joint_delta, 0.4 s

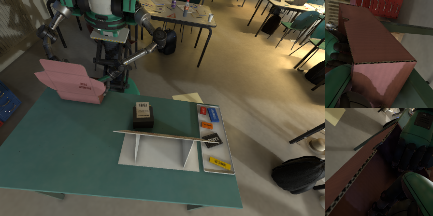R joints 57 27 -55 77 79 -62 -68, 571 -44 797, 27 3 -96, -6 100 1, 0, tips 9 41 122, 22 42 123, 3 51 126, -12 51 122, -27 53 109. L joints 74 50 -90 98 69 -25 -53, 574 103 806, 64 3 -77, 1 100 5, 5, tips 15 -39 123, 21 -59 125, 4 -60 125, -13 -59 121, -29 -58 109. Torso joints 232. Base. Camera 1220 447 1557, -62 6 -78, -6 99 13

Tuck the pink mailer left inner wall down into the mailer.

R496496497482501502487500t500501499i503508503m500498500r500500500l500501500 L486488494477493519493495t500496499i500502499m500501500r500501500l501501500 T499
